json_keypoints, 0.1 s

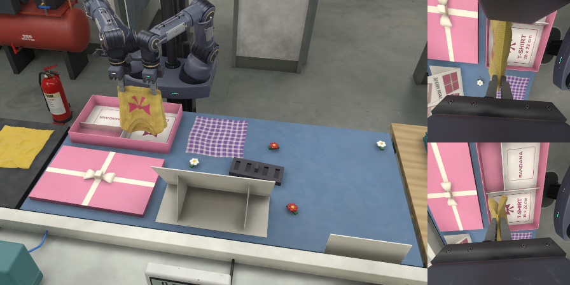R 523 -60 291, 0 0 -100, -100 1 0, 8. L 523 75 292, 0 0 -100, -100 0 0, 8. Base. Camera 1747 517 1213, -72 -12 -69, -16 99 0
{"right": {"points": [522.4, -59.6, 411.4, 536.3, -59.7, 291.4, 508.7, -59.4, 291.4]}, "left": {"points": [522.3, 75.0, 412.2, 509.1, 74.9, 292.1, 536.6, 74.8, 292.2]}, "base": [0.0, 0.0, 0.000]}

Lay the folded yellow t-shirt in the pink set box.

{"right": {"points": [530.2, -58.6, 399.7, 543.9, -58.5, 279.7, 517.2, -58.2, 279.7]}, "left": {"points": [530.3, 75.2, 400.4, 518.0, 75.2, 280.4, 544.2, 75.0, 280.5]}}
